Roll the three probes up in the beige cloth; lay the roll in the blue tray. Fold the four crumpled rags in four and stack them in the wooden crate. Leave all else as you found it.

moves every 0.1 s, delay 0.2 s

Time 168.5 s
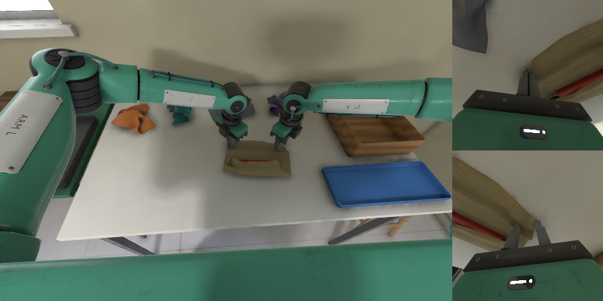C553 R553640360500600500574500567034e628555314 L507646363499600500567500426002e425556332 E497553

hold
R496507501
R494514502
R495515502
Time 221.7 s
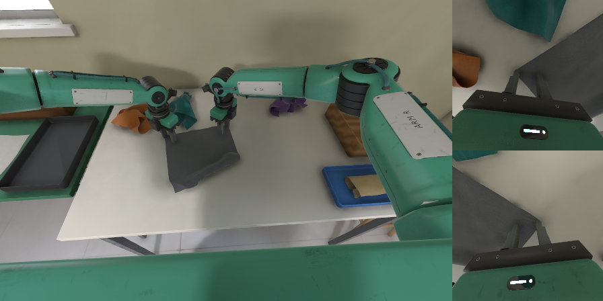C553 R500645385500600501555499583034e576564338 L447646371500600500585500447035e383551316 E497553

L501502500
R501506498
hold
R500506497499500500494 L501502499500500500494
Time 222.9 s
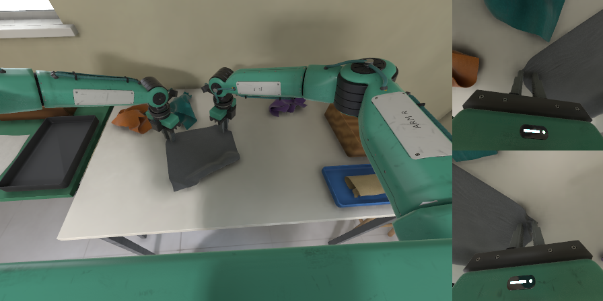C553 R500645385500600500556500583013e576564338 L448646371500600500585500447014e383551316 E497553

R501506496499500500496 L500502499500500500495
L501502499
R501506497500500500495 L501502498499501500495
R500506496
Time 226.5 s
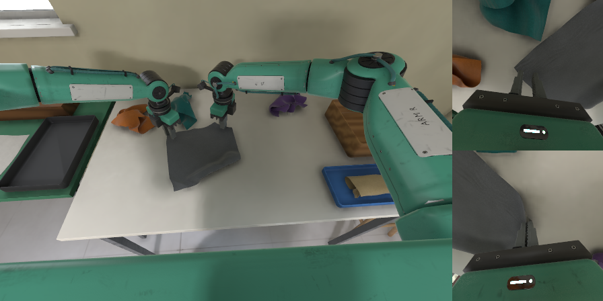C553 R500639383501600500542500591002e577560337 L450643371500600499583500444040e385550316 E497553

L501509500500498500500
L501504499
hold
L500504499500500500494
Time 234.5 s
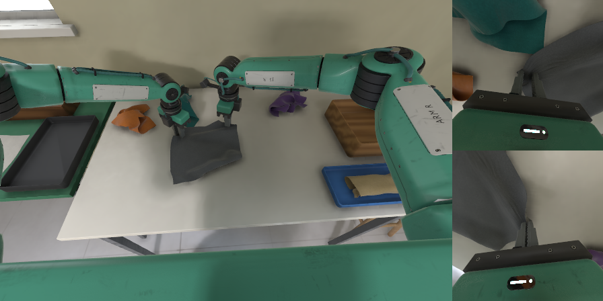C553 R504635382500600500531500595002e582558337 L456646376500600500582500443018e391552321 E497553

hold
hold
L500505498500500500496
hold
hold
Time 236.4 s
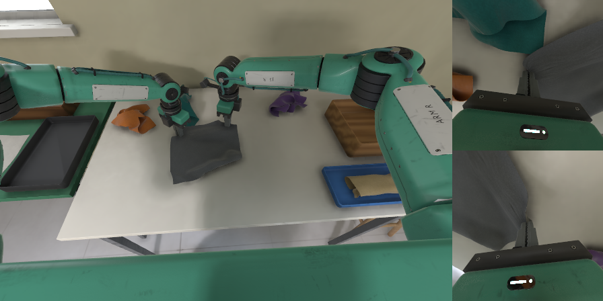C553 R504635382500600500531500595002e582558337 L457646376500600500582500443002e391552321 E497553

R503496497500498500500 L507485498500509500500
R503495496500498500500 L507482498500509500500
R503495496500497500500 L508482498500509500500
R505495497500497500500 L508483498500509500500
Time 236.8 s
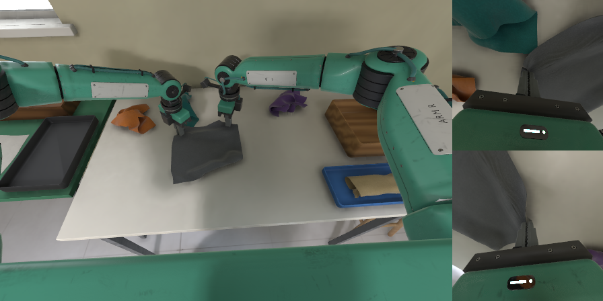C553 R505634381500600500529500596002e584557336 L458642376500600500576500435002e391550320 E497553

R507494497500496500500 L509484498500511500500
R508493497500495500500 L509485498500513500500
R509492496500494500500 L510485498500513500500e507494503
R511491497500494500500 L510485499500513500500e509493504
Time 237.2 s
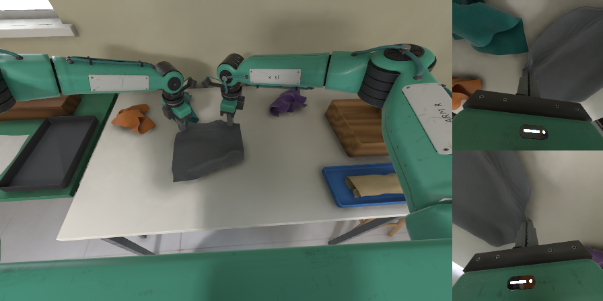C553 R508631380500600500523500597002e587555335 L462634375500600500563500423002e392547320 E497553

R512490497500494500500 L511485499501514500500
R510490497500495500500 L511487498500513500500
R506493498500497500500 L506492498500508500500
L502496499
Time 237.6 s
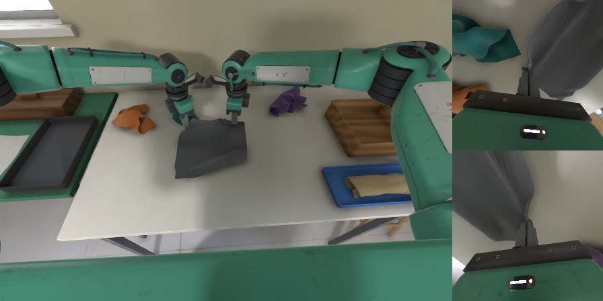C553 R512628379500600500515500599002e591553334 L466630375500600500549500413002e394545321 E497553

hold
hold
hold
hold
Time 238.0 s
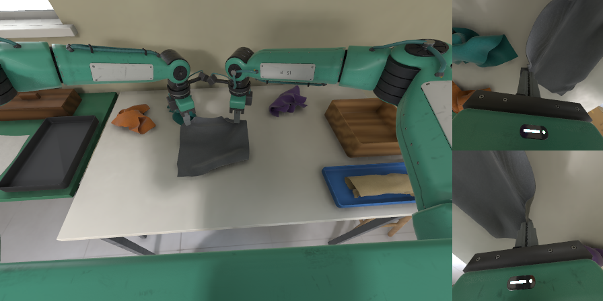C553 R513627379500600500513500599002e592553334 L467628375500600500545500411002e395544321 E497553

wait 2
R509487498500499500500 L508487499500503500500
R517475497500498500500 L516474499500506500500
R522468497500498501500 L521467498501507501500
R522469497500498500500 L521468498500507501500e516485504
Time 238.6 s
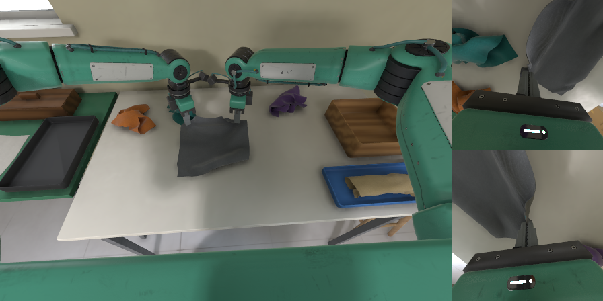C553 R515624379500600500513500599002e596551332 L469625375501600500542499409002e397542321 E497553

R521469498500498500500 L520469499500508500500e516486504
R520469497500497500500 L519469500500508500500e515487503
R520469497 L518468499500507500500e515488503
R520470497500498499500 L520468498500507500500e516488503
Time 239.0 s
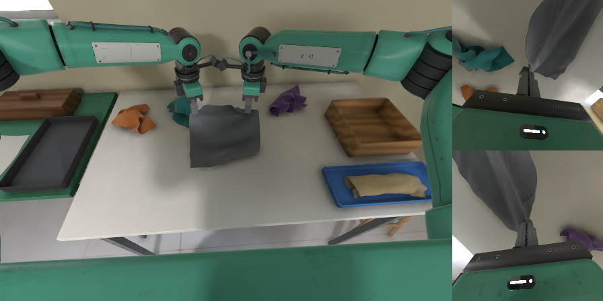C553 R523611378499600500509500600002e603545329 L478612375500600500532500405002e402536323 E497553

R520469497500498500500 L519469498500507500500e516489503
R518471497500498500500 L518471499500507500500e517490503
R512482498 L511481499500505500500
R504494499
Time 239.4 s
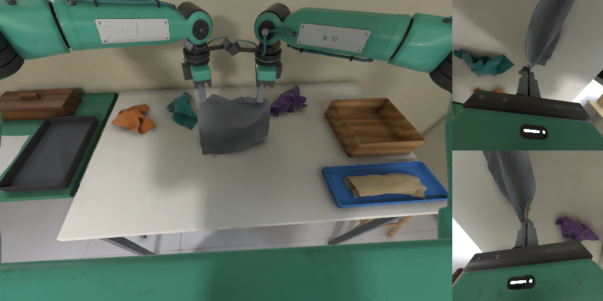C553 R532599377499600500506500600002e610539324 L486599375500600500522500402002e408530324 E497553

hold
hold
hold
hold
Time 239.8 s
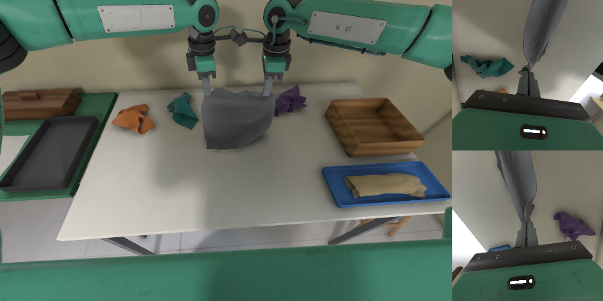C553 R534596377500600500506500600002e611539324 L488596375500600500519500402002e409529324 E497553

hold
R499499499500499500500
L498499499
hold
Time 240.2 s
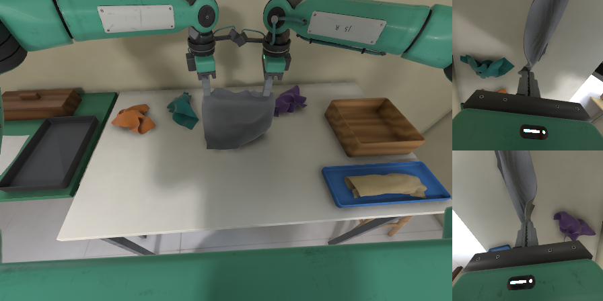C553 R534596377500600500506500600002e611539324 L488596375500600500519500402002e409529324 E497553

hold
L500499498
hold
hold
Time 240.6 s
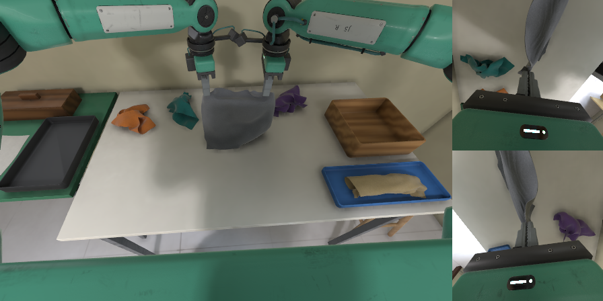C553 R534596377500600500505500600002e611539324 L487596374500600500519500402002e409529324 E497553

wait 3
R499490501 L499491501
R499482504 L499483504
R499479506 L499480507
R500483508 L498483509
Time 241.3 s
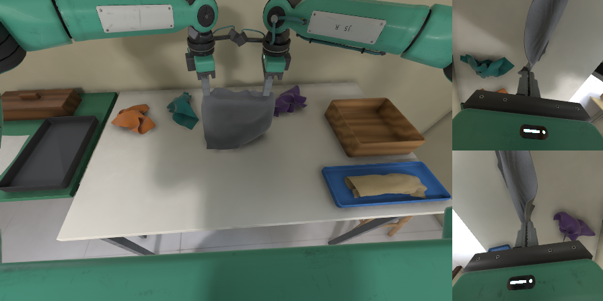C553 R534592378500600500505500600002e610537324 L487592375500600500519500402002e409528323 E497553

R499487513 L498487513
R498491517 L498491516
R498495520 L499494519e514501504
R499497520 L498496520
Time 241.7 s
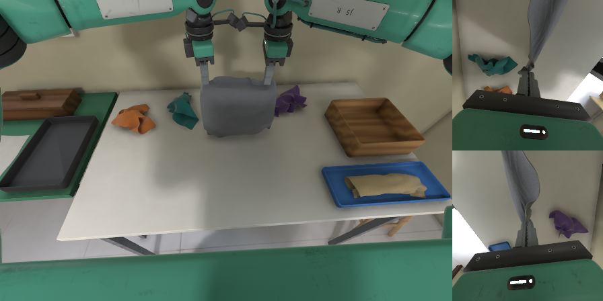C553 R534587384500600500505500600002e606535325 L487587381500600500519500402002e412528324 E497553

R499498512 L499498513
hold
hold
R500499498
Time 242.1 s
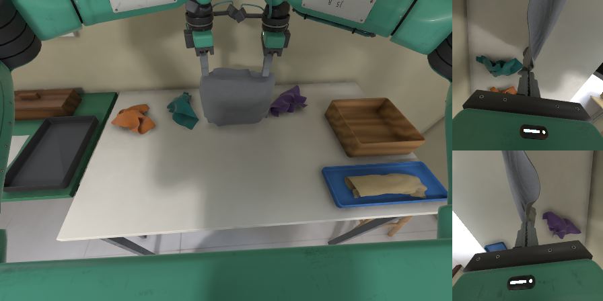C553 R533586389500600499505501600002e603536327 L487586387500600500519500402002e416528325 E497553

hold
L499499499
hold
hold
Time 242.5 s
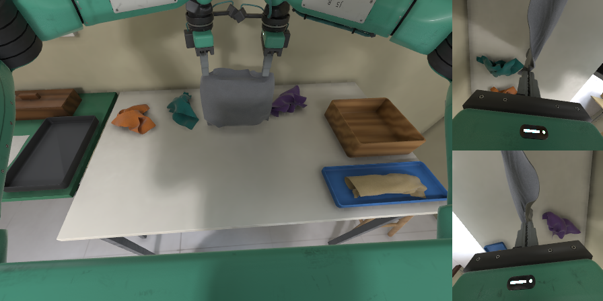C553 R533586389500600500505500600002e603536327 L486586387500600500519500402002e416528325 E497553

hold
hold
hold
hold
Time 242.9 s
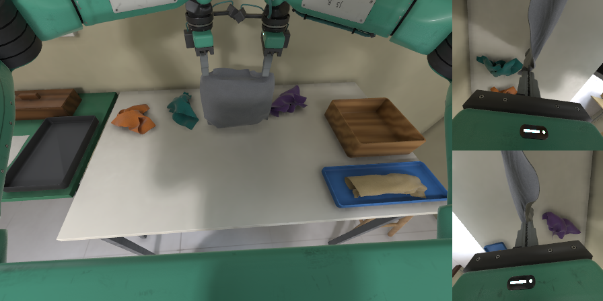C553 R533586389500600500505500600002e603536327 L486586387500600500519500402002e415528325 E497553

hold
hold
hold
hold
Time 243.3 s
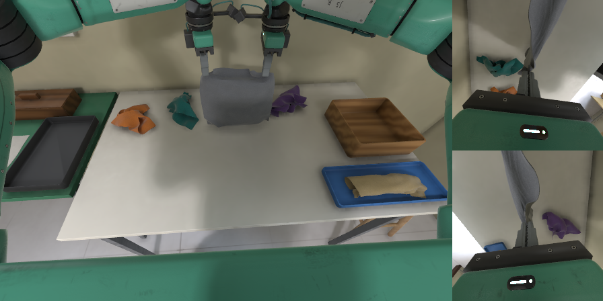C553 R533586389500600500505500600002e603536327 L486586387500600500519500402002e415528325 E497553

hold
hold
R500506489 L500507489
R501514479e511504496 L501515479
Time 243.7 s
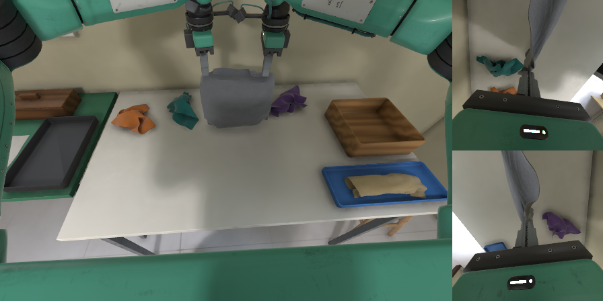C553 R533586389500600500505500600002e603536327 L486586387500600500519500402002e415528325 E497553

R502520470e515504494 L501520470
R501520465e517507493 L502521465
R502524461e519510492 L502524461
R502527459 L502527460
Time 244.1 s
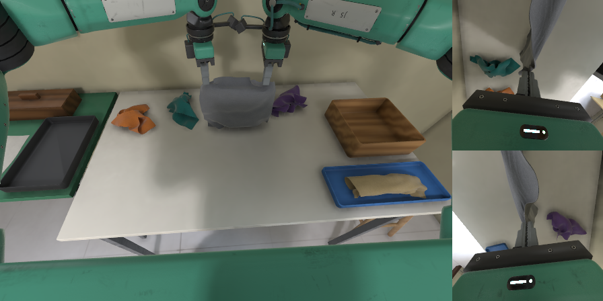C553 R534593380500600500505500600002e610537324 L487593378500600500519500402002e409529323 E497553

R502530458 L502530459e488507498
R502531458 L502532459e490509499
R502531460 L502532460e493510500
R501531463 L502532463e495511501
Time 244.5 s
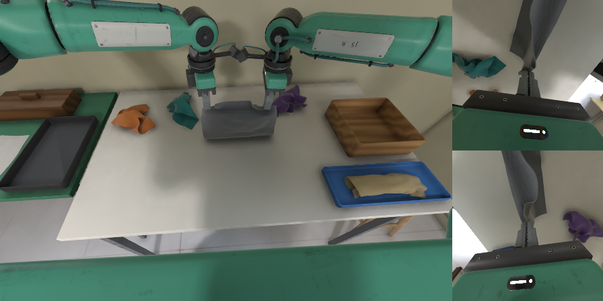C553 R535607361500600500505500600002e618542320 L488607359500600500519500402002e403532322 E497553

R501528467 L501529466
R501525471 L501525471
R500514482 L500514482
R500504492 L500505493
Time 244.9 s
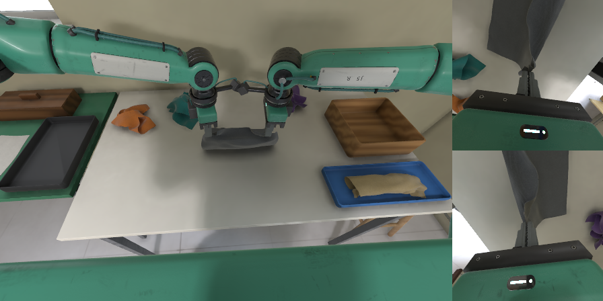C553 R535618349500600500505500600002e622547318 L488618346500600500519500402002e402536323 E497553

hold
hold
hold
hold
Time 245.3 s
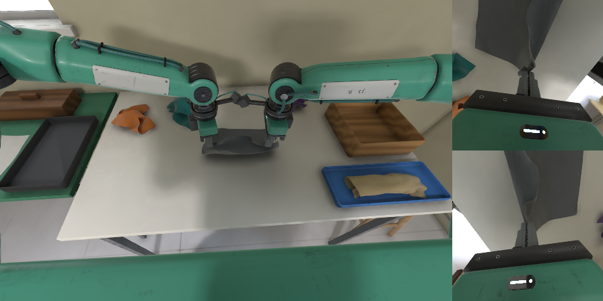C553 R535621346500600500505500600002e622548318 L488621343500600500519500402002e402537323 E497553

R499499500
hold
hold
hold
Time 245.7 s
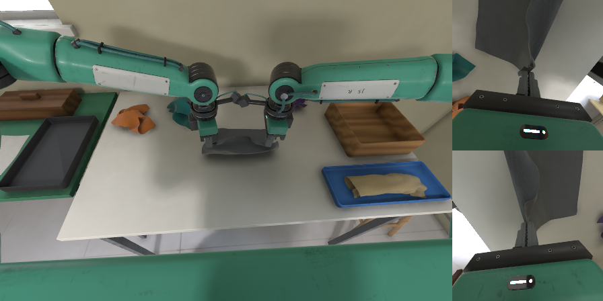C553 R535621346500600500505500600002e622548318 L488621343500600500519500402002e402537323 E497553

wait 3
R501504512500505500500 L501503512500496500500
R503508525500510500500 L504508525500492500500
R504512531500511500500 L505512531500491500500e515511508
R504513530500511500500 L505513530500491500500e514510507
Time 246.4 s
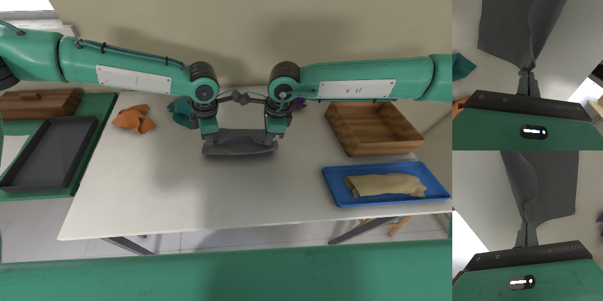C553 R536623353500600500514500599002e621549319 L490623351500600500526500404002e404538324 E497553

R503514527501511500500 L504513527501491500500e514512507
R503514526501512500500 L504515526501491500500e514514507
R503516525500512500500 L504517525501492500500e515515507
R503518524500511500500 L503519524500491500500e514516506
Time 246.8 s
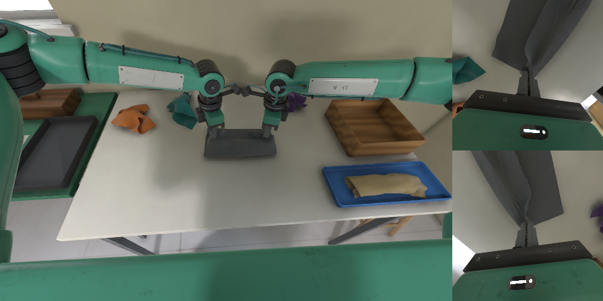C553 R538629363500600500529500596002e618553322 L492629361500600500537500407002e409543327 E497553

R502519521501511500500 L503520521500491500500e515517506
R502519519501511500500 L502520519501491500500e513517505
R502519516501511500500 L502520516501491499500e513517505
R501519513500511500500 L502519513501492499500
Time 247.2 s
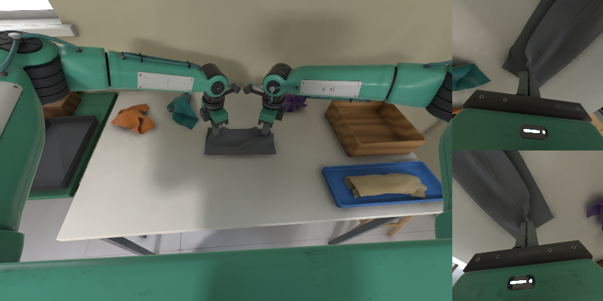C553 R539638374499600500546500589002e614557324 L493639371500600500550500414002e415550329 E497553

R500512507500507499500 L501513507501495500500
hold
hold
hold
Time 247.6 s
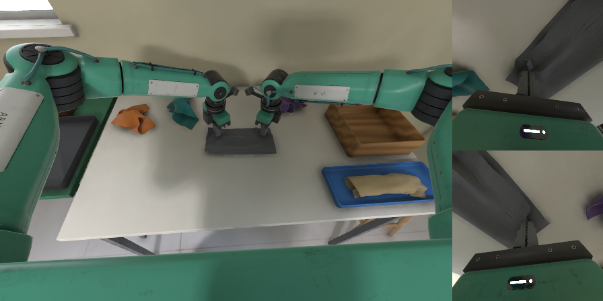C553 R540643377500600500553500585002e612560325 L494643374500600500556500417002e418553330 E497553

hold
R500503503 L498503502
R500506506500500500511 L497507504500500500512
R500505506 L496506505
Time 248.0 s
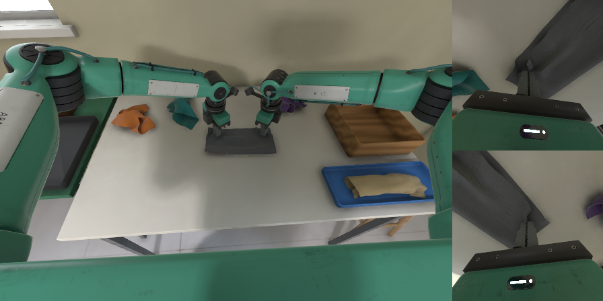C553 R540643377500600500553500585002e612560326 L494644375500600501556500417002e418554330 E497553

R501501505500500500513 L495501505500500500527
R503499504 L494498505
R504499505501500500512 L494498505500500500540
R504499505 L494499505500500500525
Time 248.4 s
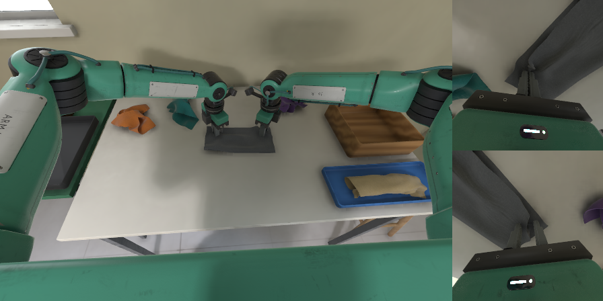C553 R541645380500600500553500585036e611561326 L492645377500600500555500417030e418555330 E497553

R503497505 L494497505
R502487504 L495487504
R501477503 L496478502
R500481501500500500500 L498482500
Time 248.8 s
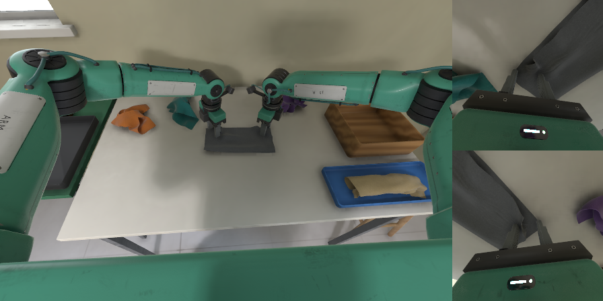C553 R542643382500600500553500585038e611561326 L490644379500600500555500417044e417555330 E497553

R500492499 L499492499
hold
hold
R493497496500507500503 L494495499500503500500e497498499
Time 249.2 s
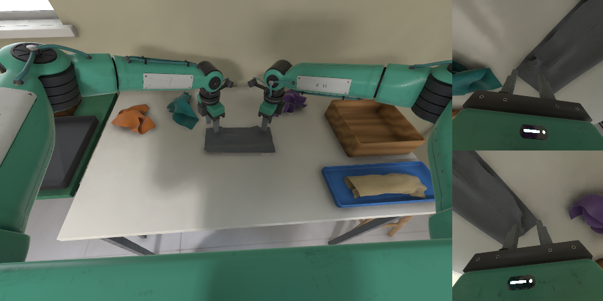C553 R542638383500600500553500585038e612559326 L489639380500600500555500417044e416553330 E497553

R486495492500513500506 L487491500500507500497e491495497
R483494491500516500500 L483489501500509500500e488495496
R484495492500516500503 L483489501500510500500e488496496
R484494492500516500500 L485489500500510500500e490497497
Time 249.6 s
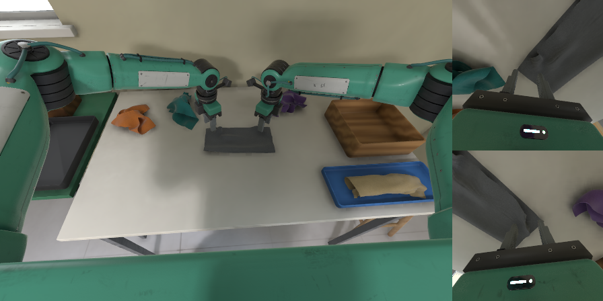C553 R537637381500600500568500574047e610558327 L484636381500600500547500412041e413551329 E497553

R484494491500516500503e489495505 L485490501500509500500e489497496
R484495491500516500500 L485491501500509500500
R484496491500516500500 L484492503500508500500
R483499491500517500500 L485495504500505500500
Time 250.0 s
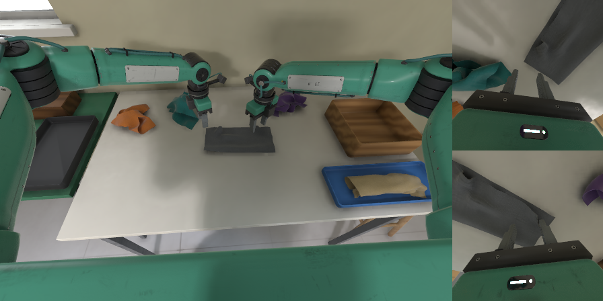C553 R531635378500600500581500558050e607556328 L479632381500600500536500407041e407548327 E497553

R483500491500517500500 L486499505
R483501491500517500500 L486502507
R482501491500517500500 L487503508
R482502491500517500500 L487503508
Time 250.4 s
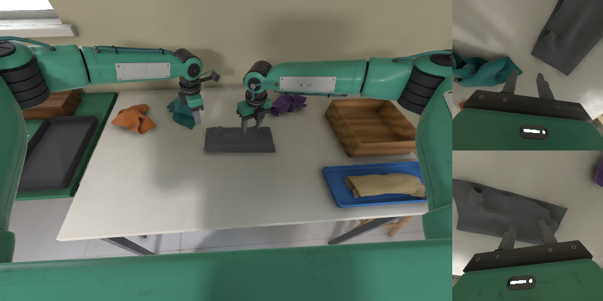C553 R523635374500600500594500533050e603556330 L472632385500600500531500405041e404549326 E497553

R482502490500517500500 L487503507
R482502490500517500500 L487503508
R483502491500516500500 L488503507
R490501494500510500500 L492502504
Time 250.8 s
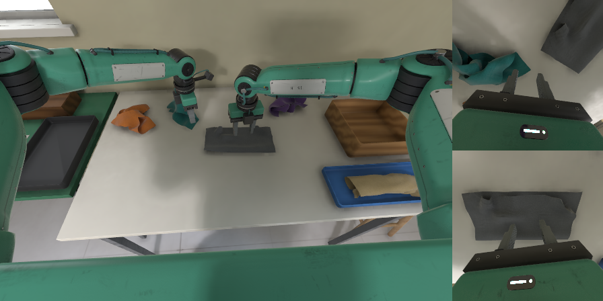C553 R516636370500600500600500509050e598557332 L467634388500600500531500405041e402551325 E497553

Le503499501
hold
hold
hold
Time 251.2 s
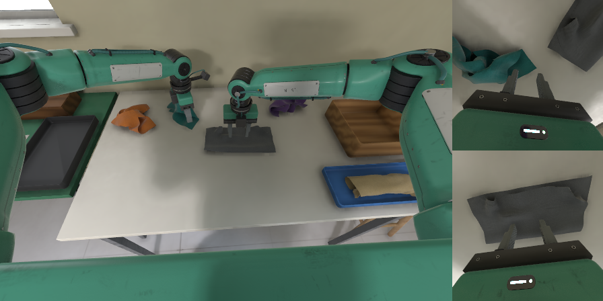C553 R514637370500600500600500503050e596557333 L466634389500600500531500405041e402550325 E497553

hold
R500505500
R501512501
R501515501
R501514501
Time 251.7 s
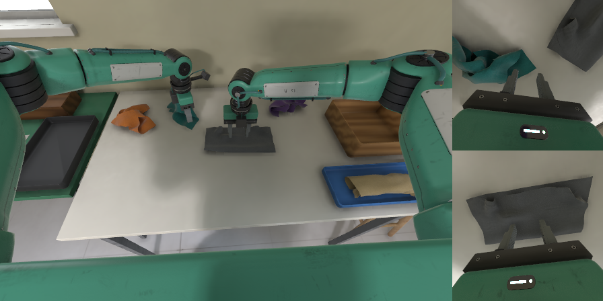C553 R514640370500600500600500503050e596558333 L466634389500600500531500405041e402550325 E497553

R501513500
R501512499
hold
R500503498
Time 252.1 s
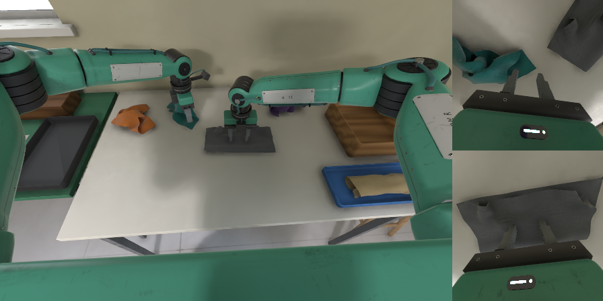C553 R515645371500600500600500503050e595562333 L466634389500600500531500405041e402550325 E497553

R500503499500500500492
hold
hold
hold
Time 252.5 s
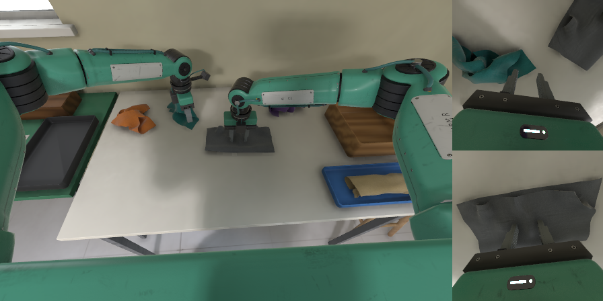C553 R515645371500600501600500503042e595562333 L466634389500600500531500405041e402551326 E497553

R500503498499500500495
hold
R500503499500500500493
hold
hold
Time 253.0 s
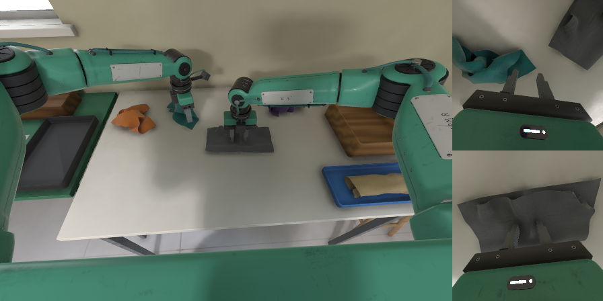C553 R514645371500600500600500503031e595562333 L466634389500600500531500405041e402551326 E497553

hold
R500503498500500500494
hold
hold
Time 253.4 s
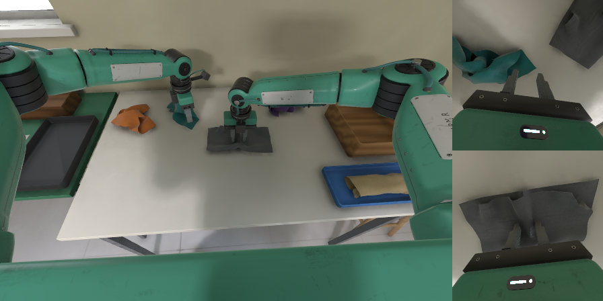C553 R514645371500600500600500503026e595562333 L466634389500600500531500405041e402551326 E497553

hold
R501503498500500500493
hold
hold
hold
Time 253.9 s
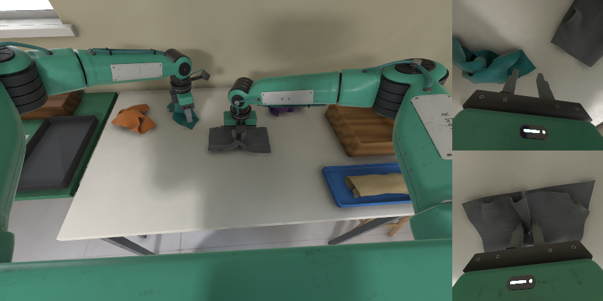C553 R514645371500600501600500503019e595562333 L466634389500600500531500405041e402551326 E497553

R500503499499500500494
Re496501501
hold
hold
hold
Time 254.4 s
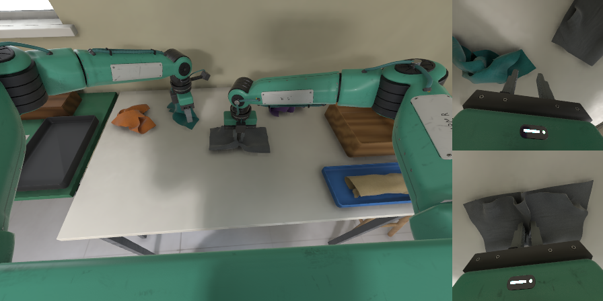C553 R514646371500600500600500503013e594562333 L466635389500600500531500405041e403551326 E497553

R501503498500500500495
hold
hold
hold
